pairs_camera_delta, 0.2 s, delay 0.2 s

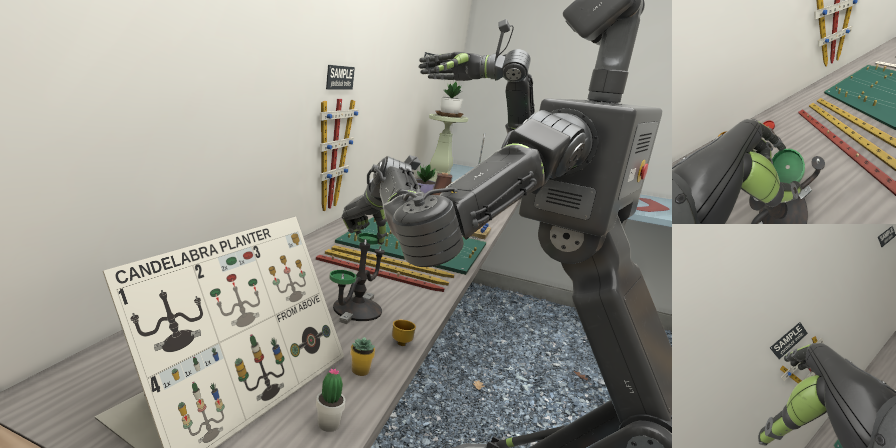R 260 -435 1412, -98 19 -11, -18 -43 89, 96, tips 15 -12 123, 21 106 124, 4 106 125, -13 107 122, -28 104 102. L 78 26 1224, 17 81 56, 76 25 -60, 32, tips 15 -14 125, 15 -78 125, 6 -44 63, -10 -42 56, -22 -42 51. Base. Camera 545, 9 -95 -29

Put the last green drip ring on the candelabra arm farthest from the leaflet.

R: position x=+0 y=+0 z=+0 | L: position x=+3 y=+0 z=+3 grip=-15 thumb thumb_x=+1 thumb_y=-15 thumb_z=-2 index index_x=+2 index_y=+15 index_z=-2 middle middle_x=+0 middle_y=+0 middle_z=+0 ring ring_x=+0 ring_y=+0 ring_z=+0 little little_x=+0 little_y=+0 little_z=+0 | base forward=+0 left=+0 turn_left=+0.0
